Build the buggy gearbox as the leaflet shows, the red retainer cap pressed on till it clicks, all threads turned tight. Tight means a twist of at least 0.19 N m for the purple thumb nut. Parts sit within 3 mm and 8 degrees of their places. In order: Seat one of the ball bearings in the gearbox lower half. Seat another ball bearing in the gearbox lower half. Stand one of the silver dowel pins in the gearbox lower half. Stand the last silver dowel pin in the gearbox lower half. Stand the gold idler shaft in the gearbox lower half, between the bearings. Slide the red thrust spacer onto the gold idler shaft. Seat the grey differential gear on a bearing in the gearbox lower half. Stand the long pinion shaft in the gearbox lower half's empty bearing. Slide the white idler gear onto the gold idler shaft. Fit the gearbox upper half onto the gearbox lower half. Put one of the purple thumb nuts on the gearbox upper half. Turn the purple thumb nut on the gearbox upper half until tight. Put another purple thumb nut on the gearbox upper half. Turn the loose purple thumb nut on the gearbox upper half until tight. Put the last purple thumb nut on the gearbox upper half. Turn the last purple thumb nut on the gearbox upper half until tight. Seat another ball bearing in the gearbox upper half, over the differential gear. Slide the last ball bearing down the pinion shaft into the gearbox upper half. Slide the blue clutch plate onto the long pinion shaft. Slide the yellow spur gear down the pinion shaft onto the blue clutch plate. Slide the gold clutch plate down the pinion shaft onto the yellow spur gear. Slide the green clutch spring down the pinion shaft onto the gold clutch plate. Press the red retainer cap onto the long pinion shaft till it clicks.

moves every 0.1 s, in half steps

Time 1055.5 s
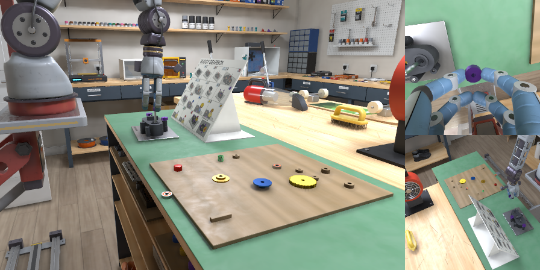C516 R463538481495599489531492405018t518485647i518519647m482507644r482493644e435388470

R431512605500438502500
R437520598500448502500
R449526581502460502500
R467532553502472502500
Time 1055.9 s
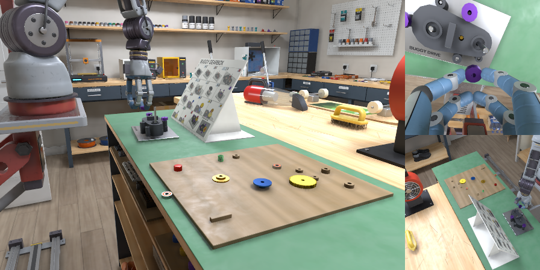C516 R449542501499599487565491425018t518485647i518519647m482507644r482493644e429391485

R483530530502484502500
hold
hold
hold
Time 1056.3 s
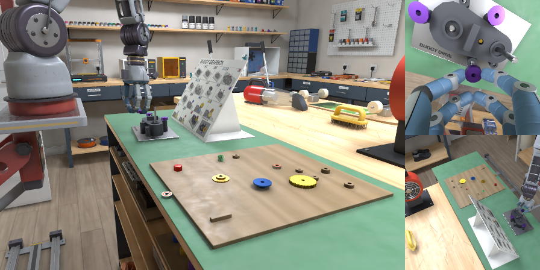C516 R447545505499599488571492430018t518485647i518519647m482507644r482493644e430393490

hold
hold
hold
R502500500
hold
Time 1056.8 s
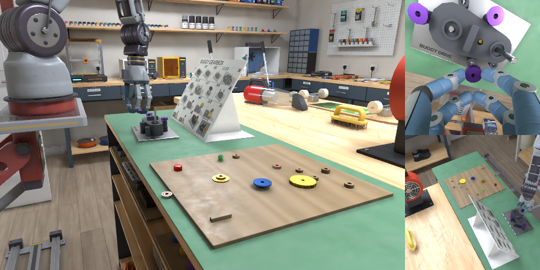C516 R447545505499599488571492430018t518485647i518519647m482507644r482493644e430393490

hold
hold
R500514500
R500526500
R500528500
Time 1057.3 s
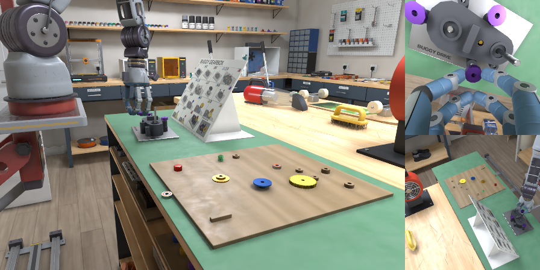C516 R447548505499599488571492430018t518485647i518519647m482507644r482493644e432395492

R500524498
R500520500
R500514500
hold
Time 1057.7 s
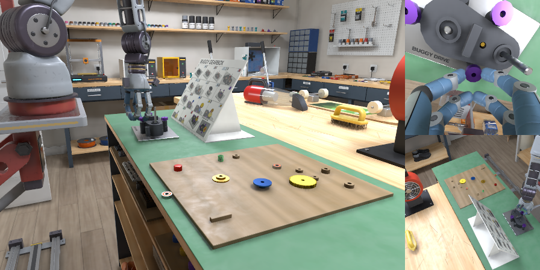C516 R447552505499599488571492430018t518485647i518519647m482507644r482493644e435398496

hold
hold
hold
R499502506500546500500t501510497i500484495m500495498r500505498
R495502512498592500500t501510496i500484494r500505497
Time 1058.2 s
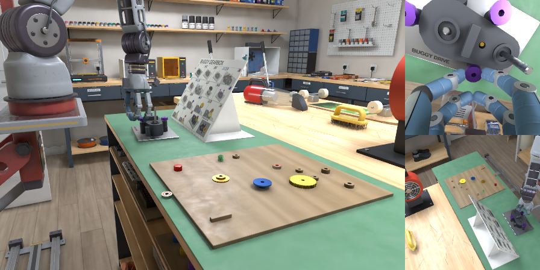C516 R447552505498599488569492428018t518485647i518519647m482507644r482494644e435398496

R497502516498614500500
R499502514500608500500t500511496
R501502510500570500500
hold
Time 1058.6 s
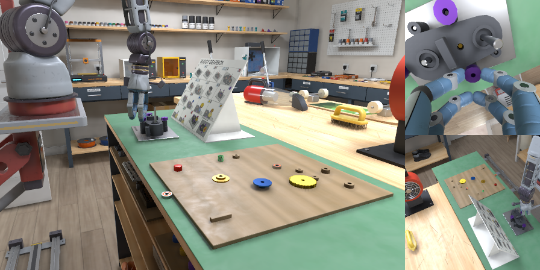C516 R447552508490599492497492400018t518484647i518518646m482506644r482494643e437399495

R500500500500504500500
hold
Rt500508497i500489496m500496498r500504498
R500502500t500503499i500496499m500499500r500501500
Rt500499500i500501500m500501500r500499500
hold
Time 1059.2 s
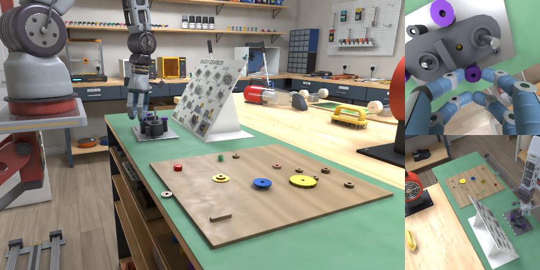C516 R447552509490599493495492400020t518483647i518520647m482507644r482493644e437399495

Rt500499500i500501500m500501500r500499500
Rt500499500m500501500r500499500
Rt500497500i500503500m500503500r500497500
Rt500496500i500504500m500504500r500496500
Ri500503500m500506501r500494501
Rt500499500i500501500m500506501r500494501
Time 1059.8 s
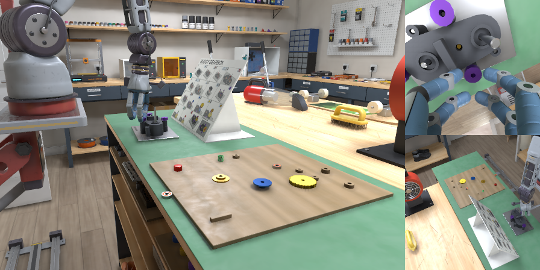C516 R447553508490599493496492400028t518479647i518523647m482511644r482489644e437399495

Ri500499500
R500496500i500498500
R500490500i500497500
R500484498506500499500m500502501r500498501
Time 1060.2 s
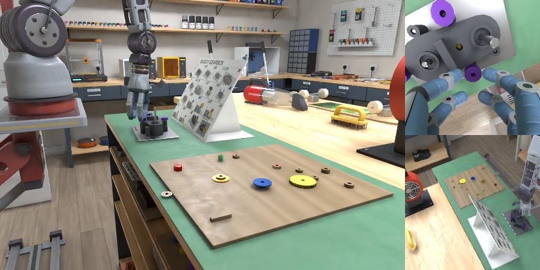C516 R447552509490599493496492400027t518479647i518522647m482516645r482484645e436398494

R499480494510500499500m500503501r500497501
R501486494508500497500m500504501r500496501
Rt500501499m500503501r500497501
hold
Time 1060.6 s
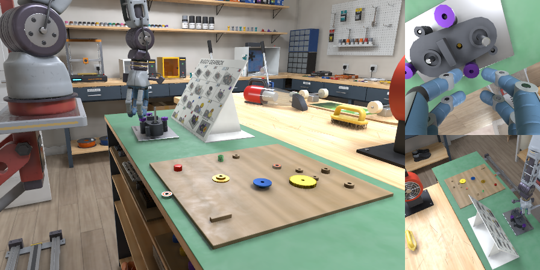C516 R447549508491600498496497400025t518480647i518521647m482519646r482481646e435395491

hold
R499500494500454502500t500502500i500498500m500499500r500501500
R501500488500408502500t500504500i500495500m500496500r500504500
R505500486500386500500t500504500i500495500
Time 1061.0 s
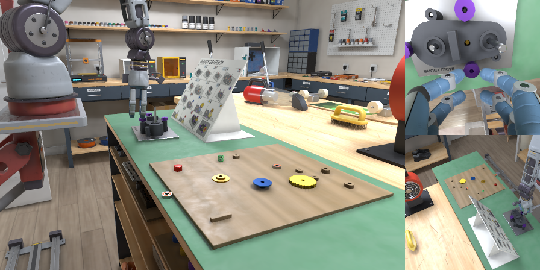C516 R447549506492600494537497407019t518483646i518518647m482518646r482482646e435396491

R507500485502386500500t500502499i500496498m500497499r500503499
R509500487502386500500t500505498i500491497m500492497r500508497
R511500491500386500500t500499500i500500501m500501500r500499500
R514502495500384500500t500502500i500497500m500497500r500503500
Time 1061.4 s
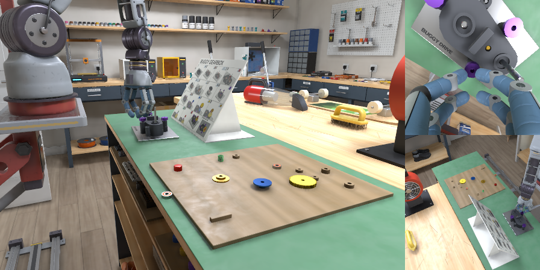C516 R449549504499600491594497465012t518485645i518513646m482514645r482486645e434395491

R516506497500392500500t500504499i500494498m500494498r500506498
R510504497500432500500t500508497i500489495m500489496r500511496
R504502500500474500500t500498501i500503501m500503501r500497501
R500500500i500508503m500507503r500493503
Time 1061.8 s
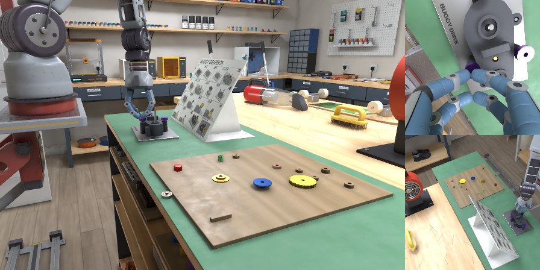C516 R451550503503600491600498506004t518488645i518509644m482510644r482490644e434396491

hold
Rt500499501i500502502m500501502r500498502
Rt500504501i500498502m500496501r500503501
R500502502500508500500i500498501r500504500
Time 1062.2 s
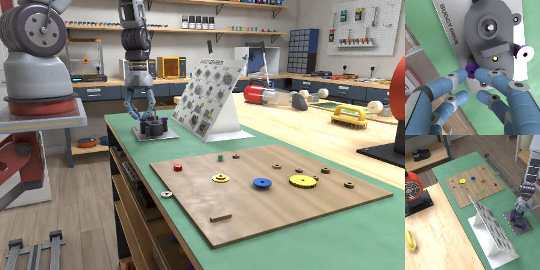C516 R451550503503600492600497505007t518487647i518511646m482512647r482487647e434395491

R496504502500546500500t500505500i500497501m500494500r500506500
R490504503498586500500t500506500i500496501m500494500r500506500
R486504505498606500500t500504500i500497501m500494500r500505500
R487504507498610500500t500501499i500496500r500505499
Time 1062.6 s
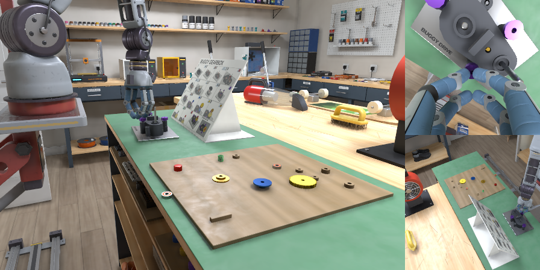C516 R449549504499600491590497457003t518489648i518508647m482507647r482492647e434396491

R489506509500610500500t501509496i500491496m500491495r500509496
R489506511500612500500t501516492i500482490m500482489r500518490
R493504513498612502500t501521489i500477486m500475484r500525485
R497504512498612502500
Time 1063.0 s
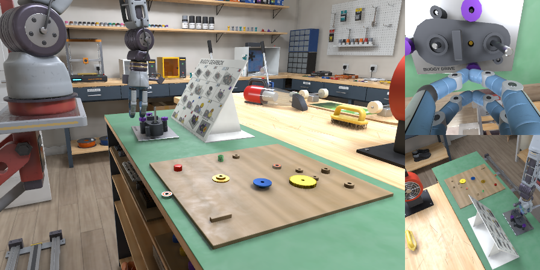C516 R447550507493600495534498406000t518491647i518501643m482505646r482494646e435396492

R501504512498612500500i500483490
R501504512498612500500i500483490
R505504510498612500500
R507504509500612500500
